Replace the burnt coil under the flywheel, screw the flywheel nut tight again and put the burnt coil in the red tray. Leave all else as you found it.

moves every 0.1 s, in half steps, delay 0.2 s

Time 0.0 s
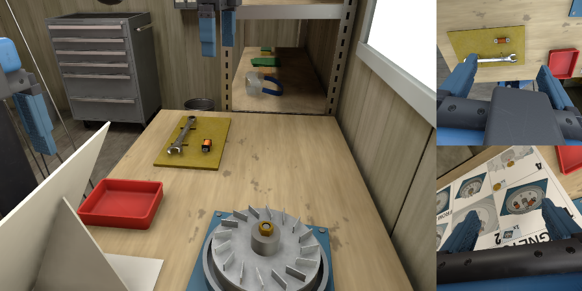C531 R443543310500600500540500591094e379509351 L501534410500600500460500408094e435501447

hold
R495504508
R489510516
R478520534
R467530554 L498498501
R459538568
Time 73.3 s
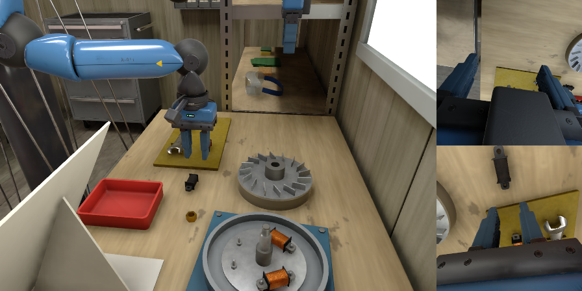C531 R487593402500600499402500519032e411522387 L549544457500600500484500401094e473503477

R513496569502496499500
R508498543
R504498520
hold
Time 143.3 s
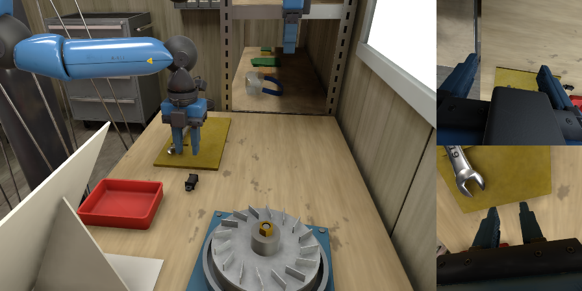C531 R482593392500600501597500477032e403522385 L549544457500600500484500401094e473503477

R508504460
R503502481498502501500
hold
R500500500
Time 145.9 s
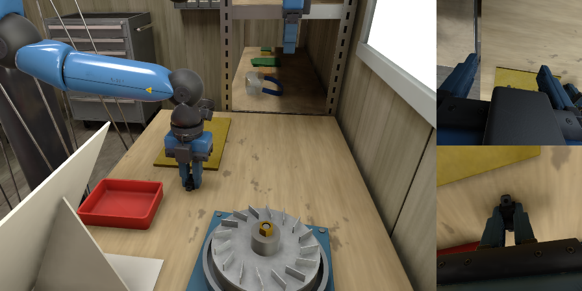C531 R484604383500600500597500477018e407522384 L549544457500600500484500401094e473503477

R493460496
R481440491
R461440480
R439460467
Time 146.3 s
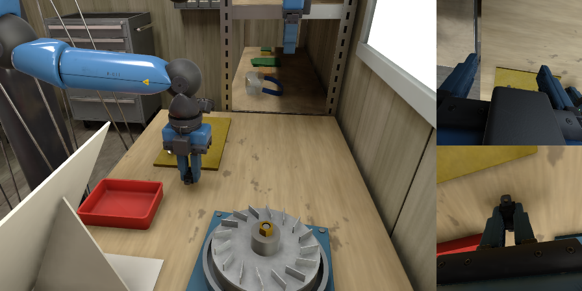C531 R482596382500600500597500477018e403522384 L549544457500600500484500401094e473503477

R422478458
R412488452
R411490450
R414490454
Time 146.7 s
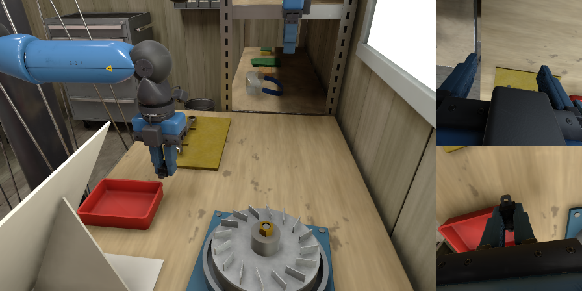C531 R466589373500600501597500477018e388521387 L549544457500600500484500401094e473503477

R429492462
R451496474
R473498485
hold
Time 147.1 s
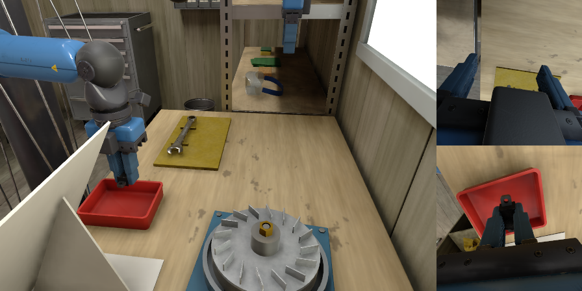C531 R450588365500600500597500477018e377518394 L549544457500600500484500401094e473503477

hold
hold
hold
R499514496
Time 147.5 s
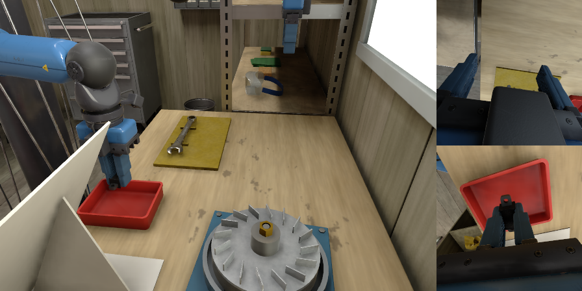C531 R450588364500600500597500477018e376518395 L549544457500600500484500401094e473503477

R500532492
R500550494
R501562498
R500554500
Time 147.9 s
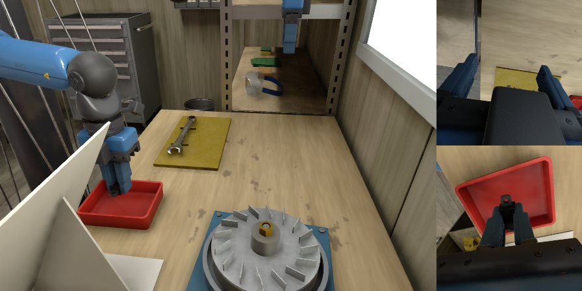C531 R449594363500600500597500477018e378519395 L549544457500600500484500401094e473503477

R498534501
R498516501
hold
hold
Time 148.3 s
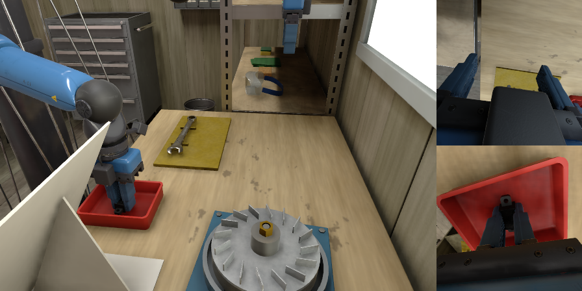C531 R449603363500600500597500477018e380519394 L549544457500600500484500401094e473503477

hold
R500498500500500500512
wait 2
R500500500
hold
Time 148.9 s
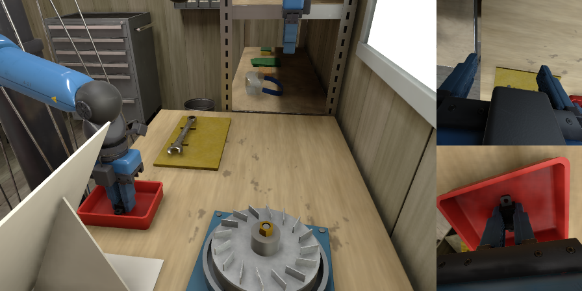C531 R449603363500600500597500477025e380519394 L549544457500600500484500401094e473503477

hold
R500498500
R500488500
R500474500
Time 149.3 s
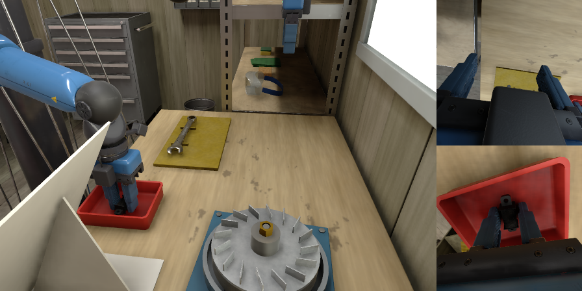C531 R449603363500600500597500477030e380519394 L549544457500600500484500401094e473503477

R501450502
R497430503
R487418506
R479414508
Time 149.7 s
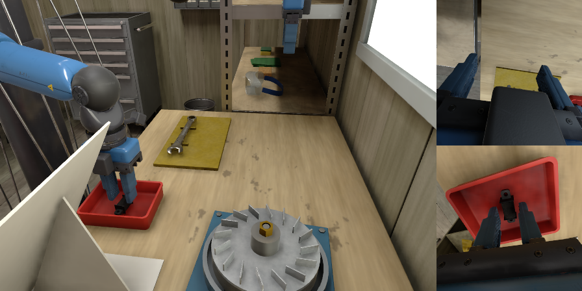C531 R449593363500600500597500477030e377518395 L549544457500600500484500401094e473503477

R468422513
R463434515500500500530
R468454513
R478474510
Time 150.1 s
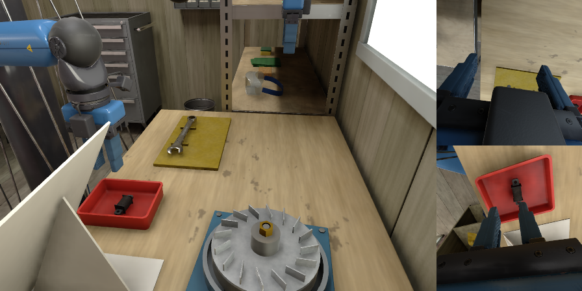C531 R443575366501600500597499477030e370515398 L549544457500600500484500401094e473503477

R489490505
hold
hold
hold
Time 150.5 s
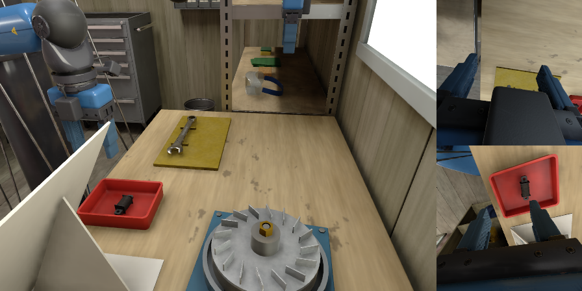C531 R440572367500600500597500477060e367514399 L549544457500600500484500401094e473503477

hold
hold
hold
hold
hold
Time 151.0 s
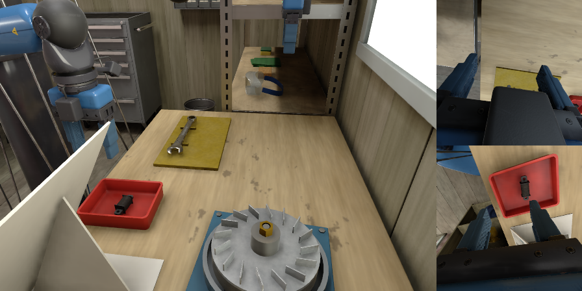C531 R440572367500600500597500477060e367514399 L549544457500600500484500401094e473503477

hold
hold
hold
hold
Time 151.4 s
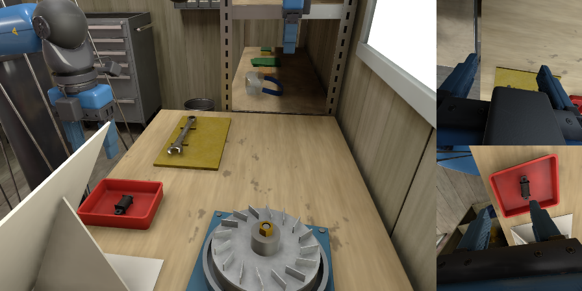C531 R441572367500600500597500477060e367514399 L549544457500600500484500401094e473503477

hold
hold
hold
hold
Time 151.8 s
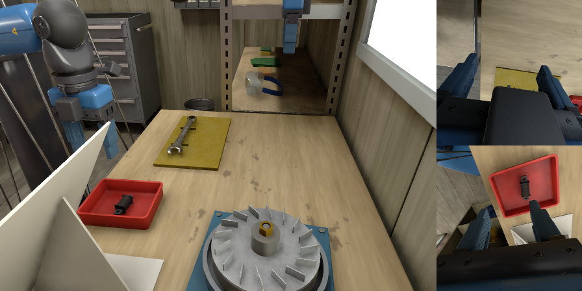C531 R440572367500600500597500477060e367514399 L549544457500600500484500401094e473503477

done
